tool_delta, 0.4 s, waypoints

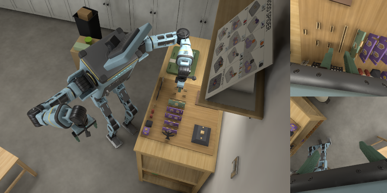R -339 1247 595, 0 100 0, -72 0 -69, 110. L 247 1480 1066, -1 100 0, -28 0 -96, 31. Base. Camera 1634, -1 83 56, 100 1 0

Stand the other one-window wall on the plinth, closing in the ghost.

R500500500 L502569521500500500500 B500500500
